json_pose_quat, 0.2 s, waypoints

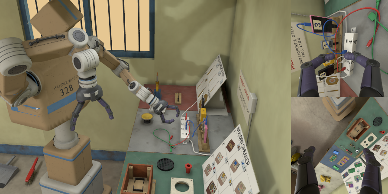R 342 -260 1251, 0 0 -100, 64 77 0, 126, tips 0 -74 146, 0 74 147. L 493 362 920, 78 13 -61, -58 -20 -79, 21, tips 0 19 130, 0 -18 131. Base. Camera 858 -1057 1854, -32 82 -48, 93 36 -1
{"right": {"position": [0.342, -0.260, 1.251], "rotation": [0.000, 0.342, 0.940, 0.000], "gripper": 0.126, "thumb": [0.000, -0.074, 0.146], "index": [0.000, 0.074, 0.147]}, "left": {"position": [0.493, 0.362, 0.920], "rotation": [0.325, -0.713, 0.543, -0.302], "gripper": 0.021, "thumb": [0.000, 0.019, 0.130], "index": [0.000, -0.018, 0.131]}, "base": [0.000, 0.000, 0.000]}

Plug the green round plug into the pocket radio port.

{"left": {"position": [0.493, 0.351, 0.920], "rotation": [0.333, -0.652, 0.631, -0.255], "thumb": [0.000, 0.020, 0.131]}}
